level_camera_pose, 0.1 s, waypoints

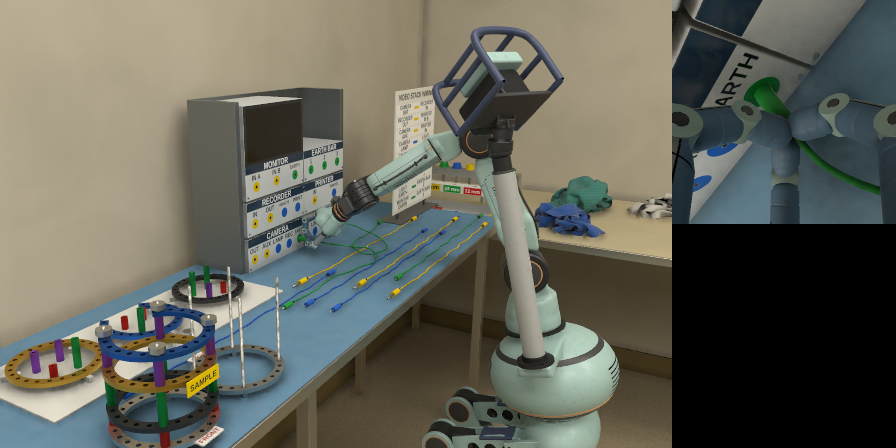R -86 572 1804, -64 64 42, 60 76 -25, 1, tips 0 -4 128, 9 6 132, -9 6 133. Base. Camera 606, 0 28 96, 100 0 0
R479643701436564542560576475001t500500500i500500500m500500500 B500500500

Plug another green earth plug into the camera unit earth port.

R479643701436564542560576476000t500503497i484489488m515490488 B501499500
